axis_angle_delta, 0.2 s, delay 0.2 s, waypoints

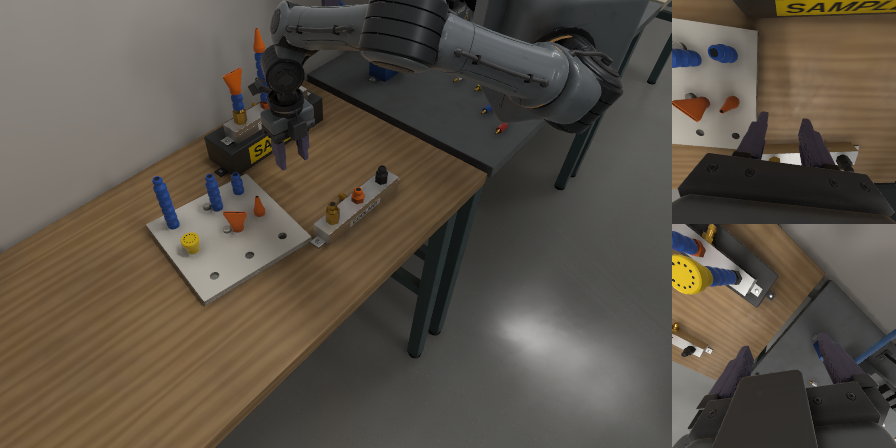R 381 -270 256, 0 0 -100, 0 -100 0, 94. L 497 68 109, -1 -1 -100, -87 -49 1, 44. Base. Camera 489 891 804, -7 -67 -74, -99 11 -1

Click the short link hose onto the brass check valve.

right position: 0.0 0.0 0.0
left position: 4.0 -0.3 -0.1; rotation: 0.01 -0.03 1.00 22.7
base: 0.0 0.0 0.0
